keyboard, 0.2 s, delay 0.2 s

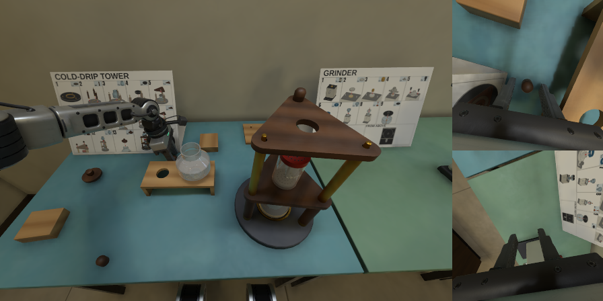R 482 149 319, 17 99 -1, 4 0 100, 38. L -196 470 423, 17 98 1, 10 0 -99, 45. Base. Head 0 46. Camera 496, 0 72 69, 100 0 0

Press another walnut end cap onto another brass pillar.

L> d1 x40
